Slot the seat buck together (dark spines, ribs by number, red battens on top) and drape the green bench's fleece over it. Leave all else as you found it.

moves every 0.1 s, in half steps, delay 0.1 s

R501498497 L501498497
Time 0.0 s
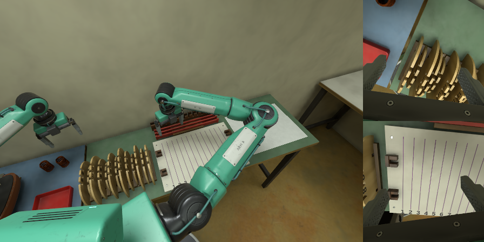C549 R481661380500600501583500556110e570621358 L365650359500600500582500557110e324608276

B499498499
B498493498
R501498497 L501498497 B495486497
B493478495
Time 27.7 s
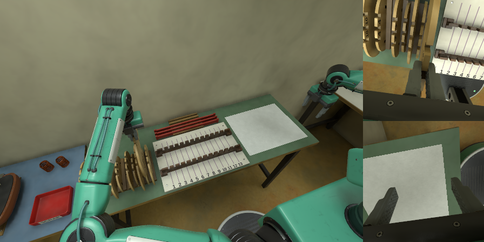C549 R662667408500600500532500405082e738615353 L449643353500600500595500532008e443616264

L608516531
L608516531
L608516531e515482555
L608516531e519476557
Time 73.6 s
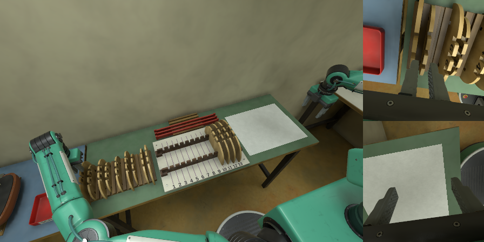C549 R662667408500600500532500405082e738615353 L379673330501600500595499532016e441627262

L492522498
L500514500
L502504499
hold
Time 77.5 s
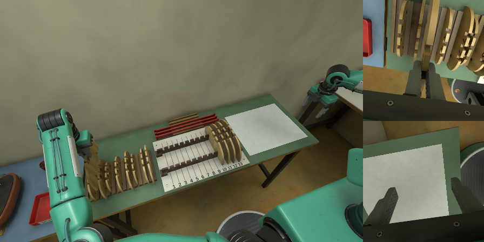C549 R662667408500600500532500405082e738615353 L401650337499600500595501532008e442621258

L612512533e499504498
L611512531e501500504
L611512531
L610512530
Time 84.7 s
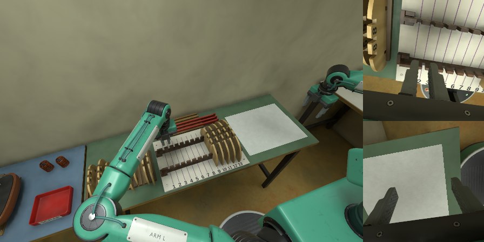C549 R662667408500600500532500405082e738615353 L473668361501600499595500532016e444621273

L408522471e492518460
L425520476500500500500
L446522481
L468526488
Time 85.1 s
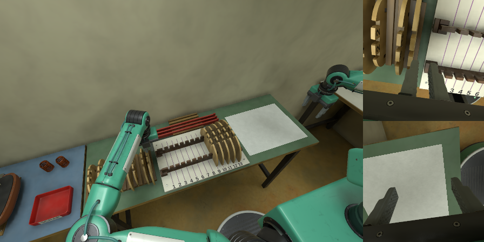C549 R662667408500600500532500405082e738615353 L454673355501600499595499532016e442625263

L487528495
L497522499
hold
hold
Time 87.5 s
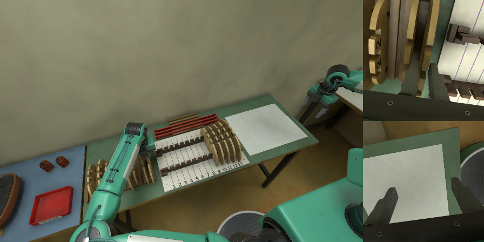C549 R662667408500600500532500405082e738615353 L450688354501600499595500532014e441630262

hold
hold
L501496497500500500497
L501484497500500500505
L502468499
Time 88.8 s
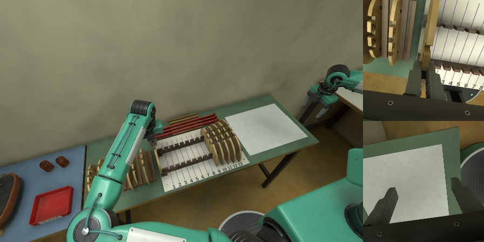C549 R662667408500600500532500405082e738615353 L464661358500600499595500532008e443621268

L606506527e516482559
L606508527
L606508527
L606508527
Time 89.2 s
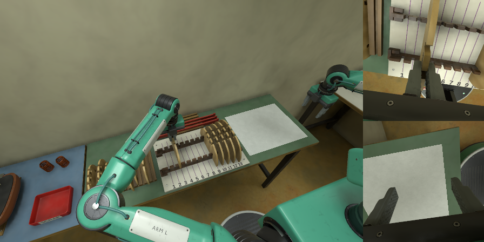C549 R662667408500600500532500405082e738615353 L483662364500600499595500532008e446616280

L606510527
L603508527e536482575
L600508526e539482572
L591508523e539488568
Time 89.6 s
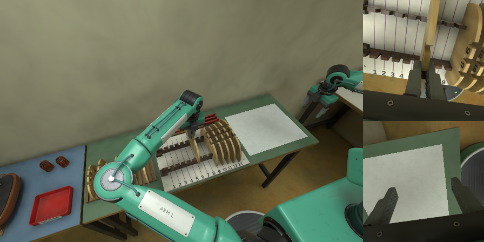C549 R662667408500600500532500405082e738615353 L508664371500600499595500532008e452614295

L570512518e531496554
L547516512
L524524503
L507524500
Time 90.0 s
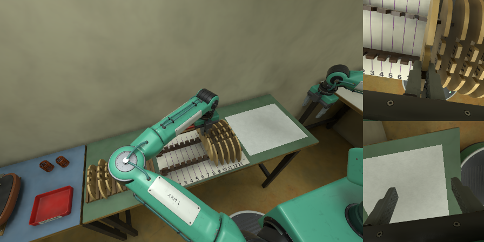C549 R662668408500600500532500405082e738615353 L521668375500600499595500532008e459612306

L501516497
hold
hold
hold
hold
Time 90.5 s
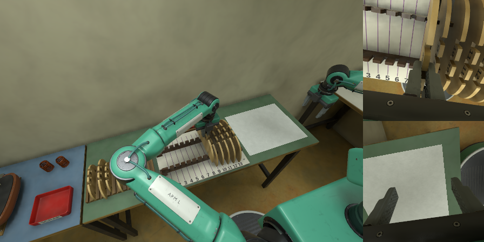C549 R662667408500600500532500405082e738615353 L522671375500600499595500532008e459614307

hold
L496498498
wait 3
L501508497
L499518496
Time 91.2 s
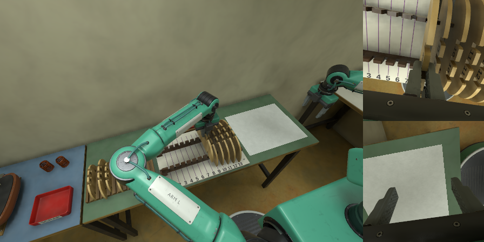C549 R662667408500600500532500405082e738616353 L521671375500600499595500532008e459614307

L498526497
L499528498
L501530497
L501530497
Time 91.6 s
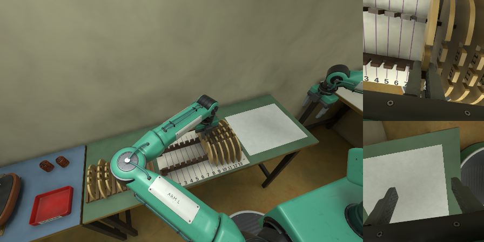C549 R662667408500600500532500405082e738616353 L521675375500600499595500532008e458616307

L499530498
L498528497e501510504
L498526497e501508504
L499522498e501508504
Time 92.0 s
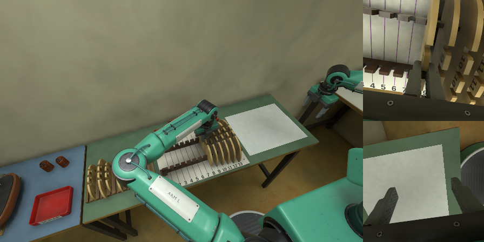C549 R662667408500600500532500405082e738615353 L521683375500600499595500532008e458619308

L501514497
hold
hold
L499498498
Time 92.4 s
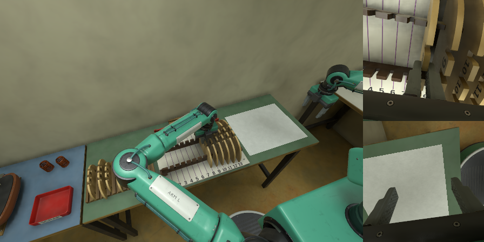C549 R662667408500600500532500405082e738615353 L521686375500600499595500532008e458620308

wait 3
L499498498500500500510
L499498498500500500508
hold
hold
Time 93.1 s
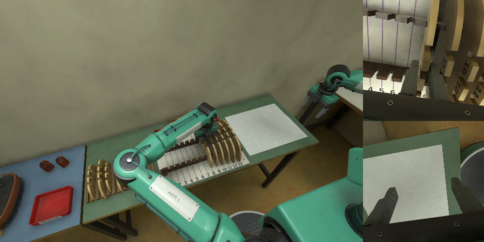C549 R662667408500600500532500405082e738615353 L521686375500600499595500532016e458620308

L499494496
L499482496
L501460497
L499430498
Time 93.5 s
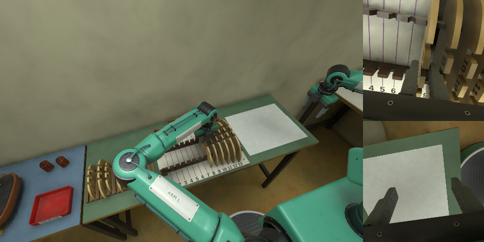C549 R662667408500600500532500405082e738615353 L521683375500600499595500532016e458619308

L492408496
L479398490e497460478
L455406484e490462463
L427434477
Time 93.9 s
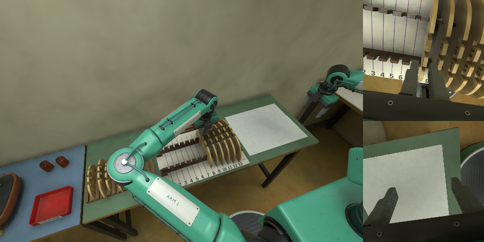C549 R662667408500600500532500405082e738615353 L519665374500600500595500532016e458613305

L405466470
L393496466
L392512465e462524427
L392520465e466528429
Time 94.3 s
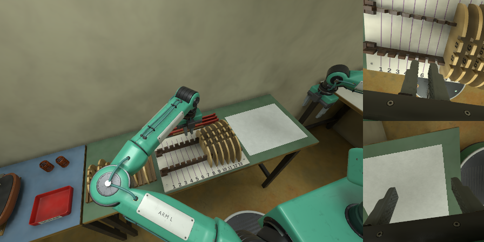C549 R662667408500600500532500405082e738615353 L499659368500600500595500532016e451613292

L393520466e472524430
L393522466
L393520466
L393520466
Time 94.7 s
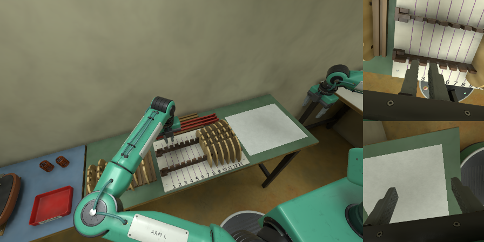C549 R662667408500600500532500405082e738615353 L477664361500600499595500532016e445618277

L393520466
L393520466e491518451
L393520466e493516454
L395520467e495516460
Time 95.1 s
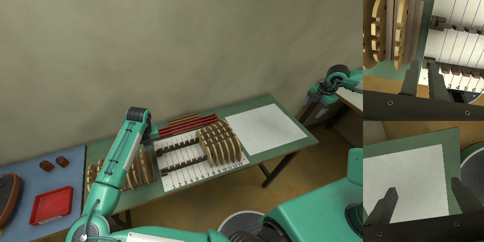C549 R662667408500600500532500405082e738615353 L454668354501600499595500532016e442623264

L395520467e496514466
L399518469
L412518473
L434522477
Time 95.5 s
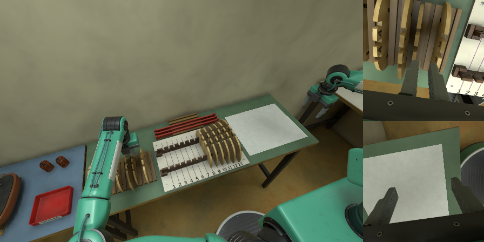C549 R662667408500600500532500405082e738615353 L435672349501600499595500532016e441626257

L458522485
L480526492
L495524496
hold
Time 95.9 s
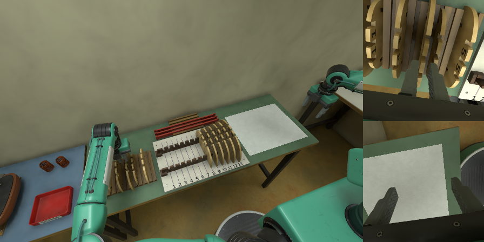C549 R662667408500600500532500405082e738615353 L425678345500600499595500532016e441629254

L502502499
hold
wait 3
L504498499
hold
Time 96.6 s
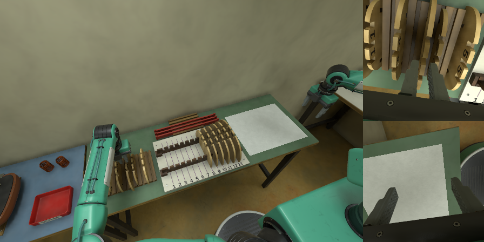C549 R662667408500600500532500405082e738615353 L425679345500600499595500532016e441629254

hold
hold
L500508500
L500520500502500499500
L500530500
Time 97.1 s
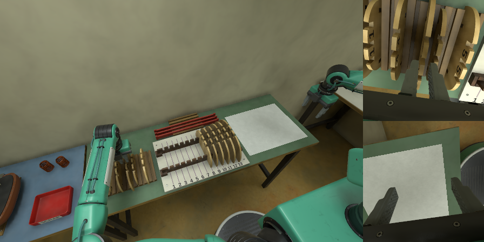C549 R662667408500600500532500405082e738615353 L425680345500600499595500532016e441629254

L501534497
L502532499
L502524499
L502512499
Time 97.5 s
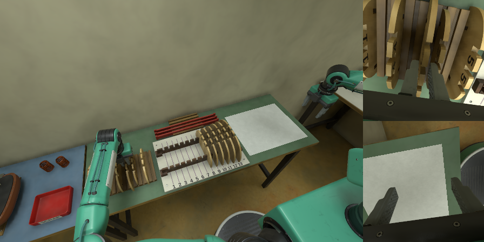C549 R662667408500600500532500405082e738615353 L425687345501600500595499532016e441631254

hold
hold
L502498499501500502491
hold
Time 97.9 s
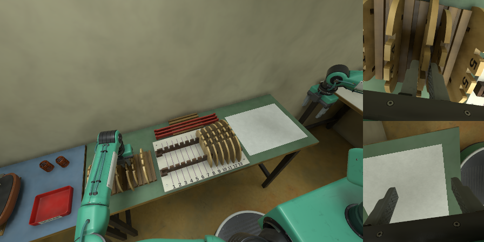C549 R662667408500600500532500405082e738615353 L425689345501600500595499532016e441632254

hold
hold
L502496499500500500497
L502482499500500500505
L502464499
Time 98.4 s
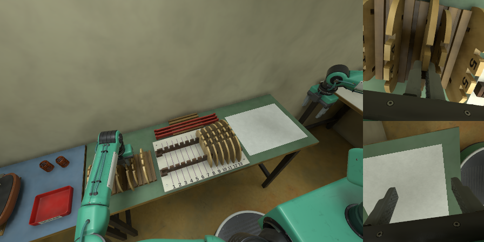C549 R662667408500600500532500405082e738615353 L425689346500600500595500532008e441632254

L501436497e502478506
L501412497
L504392499
L510390500
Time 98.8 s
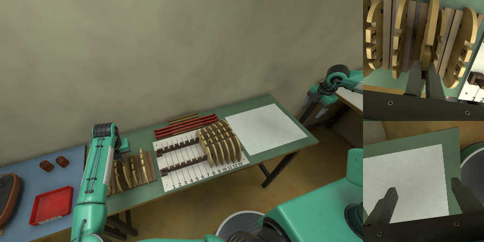C549 R662667408500600500532500405082e738615353 L425675346500600500595500532008e441628254

L531396506
L555410513
L583442523e505474528
L601474528e505476533
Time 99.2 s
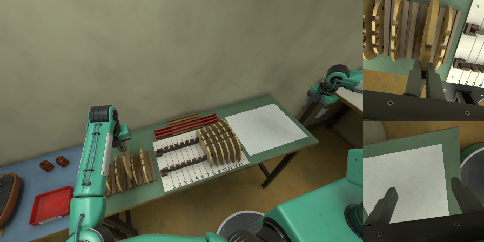C549 R662667408500600500532500405082e738615353 L431657347500600500595500532008e442623257

L610500530
L610514530
L608520531
L608520531e508488548
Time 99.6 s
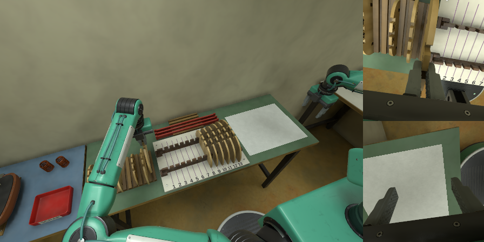C549 R662667408500600500532500405082e738615353 L452655354499600500595501532008e443620264

L610518530e512484553
L610516530e513488559
L610518530e517488564
L608518531e520486569
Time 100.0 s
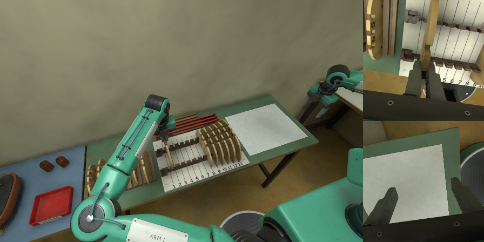C549 R662667408500600500532500405082e738615353 L478659362500600500595500532008e445618274

L608518531e525484572
L607518529499500498500
L603518527
L596516527
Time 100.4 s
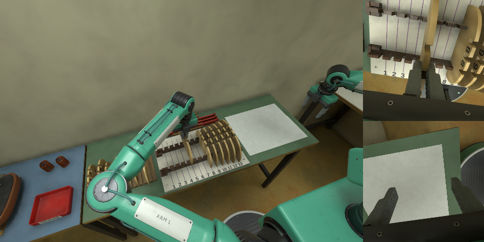C549 R662667408500600500532500405082e738615353 L500664368500600499595500532008e449615289

L574518520
L551520511502500499500e521496539
L527524504
L510526500
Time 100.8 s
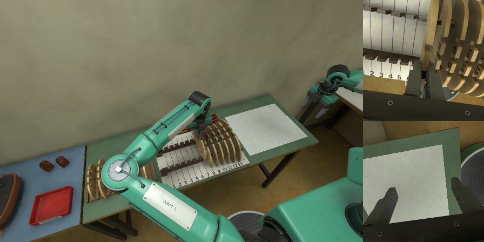C549 R662668408500600500532500405082e738615353 L514668373500600499595500532008e455614300

L500518500
hold
hold
hold
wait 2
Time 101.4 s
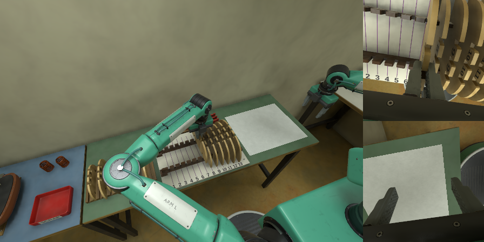C549 R662667408500600500532500405082e738615353 L515671373500600500595500532008e455615302

L497498495
hold
hold
hold
L499508498
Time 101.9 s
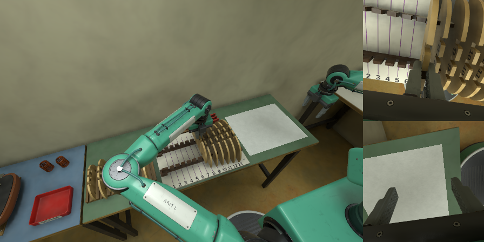C549 R662667408500600500532500405082e738615353 L514671373500600500595500532008e455615301

L501520497
L501528497
L501530497
L499530498
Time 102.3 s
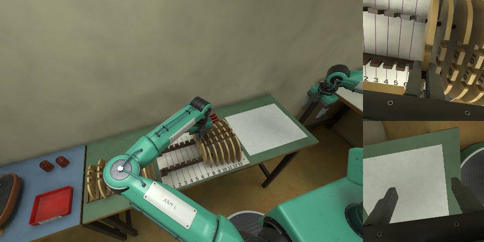C549 R662667408500600500532500405082e738615353 L514676373500600500595500532008e455617302

L499530498
L501530497
L501532497
L501530497
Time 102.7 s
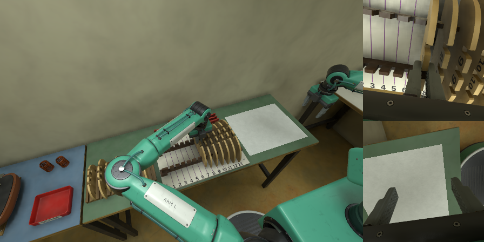C549 R662667408500600500532500405082e738615353 L514682373500600500595500532008e454620302

L499524498
L501512497
hold
L499500498
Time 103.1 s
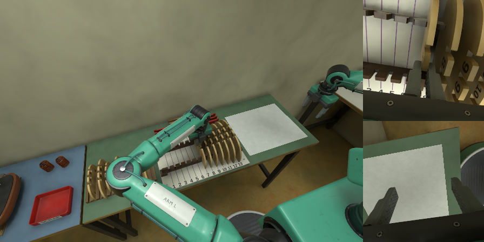C549 R662667408500600500532500405082e738615353 L514687373500600500595500532008e454622303

hold
L499500498499500498510
L499500498500500500508
L499496498500500500500
L501482497e504486502
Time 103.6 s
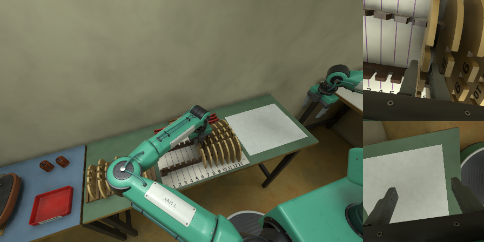C549 R662667408500600500532500405082e738615353 L514687373501600499595500532016e454623303

L501464497
L499438498
L495414496
L483398492
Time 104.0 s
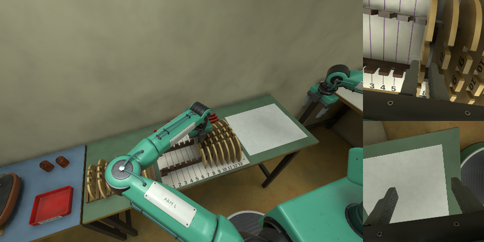C549 R662667408500600500532500405082e738615353 L514680373501600499595500532016e454619302

L465398488e495462472
L435422479e483478454
L409452470e473496439
L393486466e467514430
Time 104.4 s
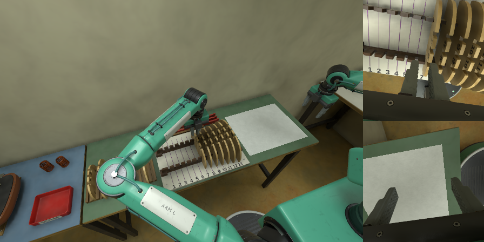C549 R663667408500600500532500405082e738615353 L507661371501600500595500532016e453612295

L389506464e469522429
L390516466e472526430
L392516465
L392516465
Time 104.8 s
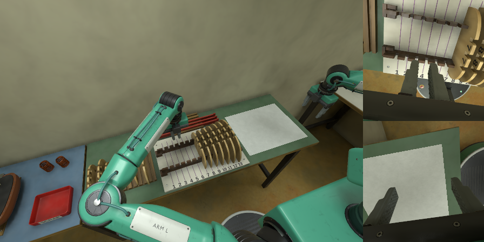C549 R662667408500600500532500405082e738615353 L485660364501600500595499532016e446616280

L392518465
L392516465
L390516466e491518451
L392516465e494514458
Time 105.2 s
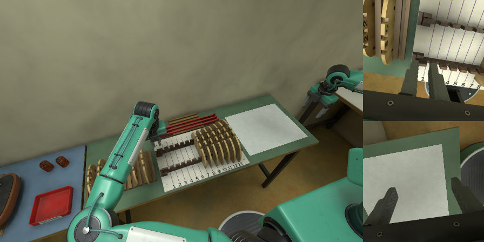C549 R662667408500600500532500405082e738615353 L462664357501600499595499532016e442622267

L393516466e495514457
L393516466e496514466
L392516465
L392516465
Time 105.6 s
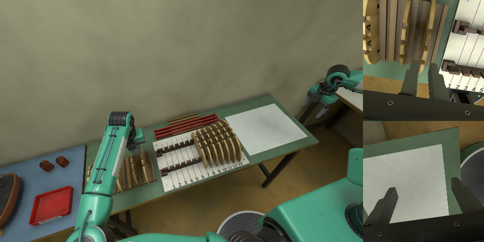C549 R662667408500600500532500405082e738615353 L442668350501600499595499532016e441625258

L393516466
L393516466501500502500
L393516466
L398514468e501498504
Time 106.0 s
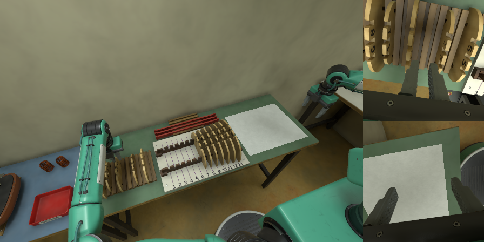C549 R662667408500600500532500405082e738615353 L417672342501600499595499532016e441628254

L408512471
L427514477
L451520485
L476524492
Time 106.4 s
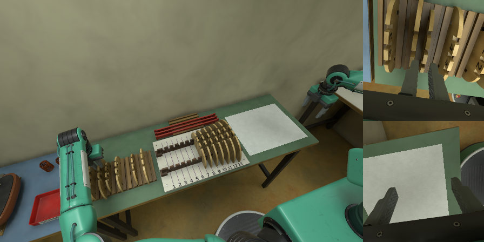C549 R662667408500600500532500405082e738615353 L397675336501600500595499532016e441629255

L491526497
L499516498
L502504499
hold
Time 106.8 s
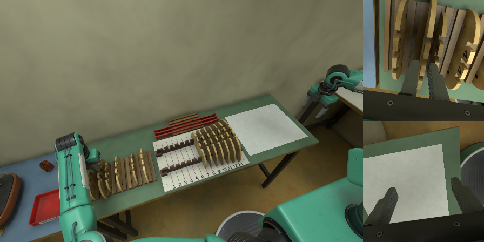C549 R662667408500600500532500405082e738615353 L394681335501600499595499532016e441630255

hold
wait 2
L504496499
hold
hold
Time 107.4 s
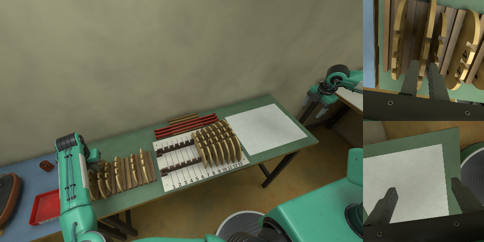C549 R662667408500600500532500405082e738615353 L394680335501600500595500532016e441630255

L502498499
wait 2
L502510499
L503522498
L503530498
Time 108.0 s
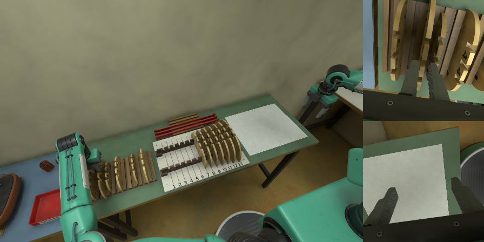C549 R662667408500600500532500405082e738615353 L394682335501600500595500532016e441630255

L502532499
L502530499
L502526499
L502512499
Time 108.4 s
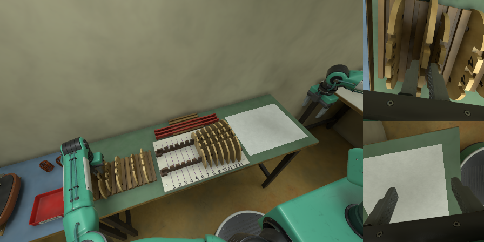C549 R662667408500600500532500405082e738615353 L394689335501600499595500532016e441632255

hold
hold
L502498499500500500491
hold
hold
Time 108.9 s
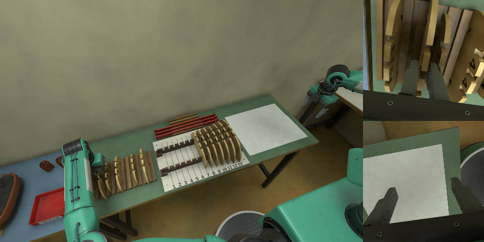C549 R662667408500600500532500405082e738615353 L394690335501600500595500532012e441632255

hold
L502490499
L502476499
L502450499500500500497
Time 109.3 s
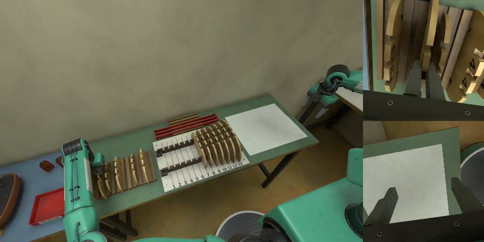C549 R662667408500600500532500405082e738615353 L394689335501600499595500532008e441632255

L502422499500500500505e503474508
L503398498
L506386498
L521388503
